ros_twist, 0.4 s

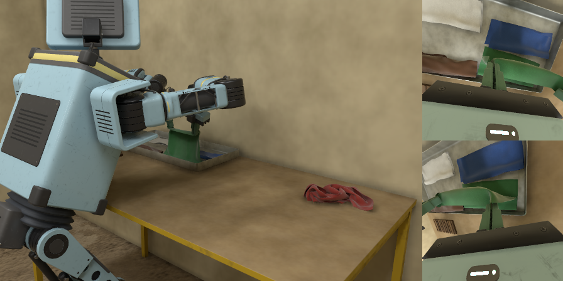R 568 -36 957, 26 34 -90, 10 -94 -33, 2. L 596 146 957, 34 -1 -94, 0 -100 1, 3. Base. Camera -667 -1180 1366, 74 63 -26, 65 -76 1

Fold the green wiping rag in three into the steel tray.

right_twist: {linear: {x: 0.049, y: 0.000, z: -0.056}, angular: {x: 0.00, y: 0.00, z: 0.00}}
right_gripper: {position: 0.000}
left_twist: {linear: {x: 0.054, y: 0.000, z: -0.056}, angular: {x: 0.00, y: 0.00, z: 0.00}}
left_gripper: {position: 0.000}
cmd_vel: {linear: {x: 0.000, y: 0.000}, angular: {z: 0.000}}
